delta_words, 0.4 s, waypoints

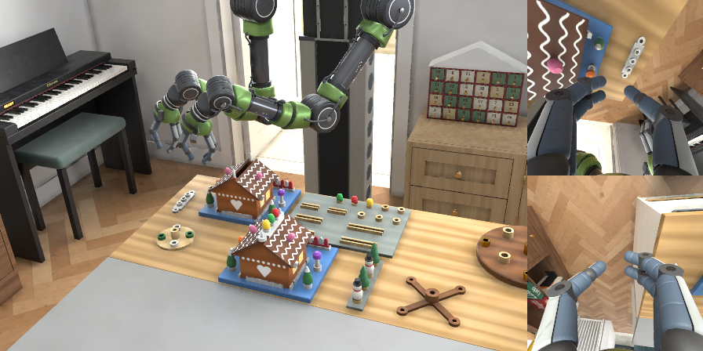R -386 837 1790, -18 98 -10, 92 13 -38, 25, tips 0 -21 146, 12 21 147, -12 21 147. L -246 778 1577, -9 98 17, -99 -11 11, 25, tips 0 21 146, 12 -21 146, -12 -20 147. Base. Camera 951, -3 48 88, 100 7 0

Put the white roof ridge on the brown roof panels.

R right 0 open 1t500500500i500500500m500501500 L left 67 down 83 away 26 tipnear 9 cw 12 tipright 7 open 1t500500500i500500500m500499500 B500500500
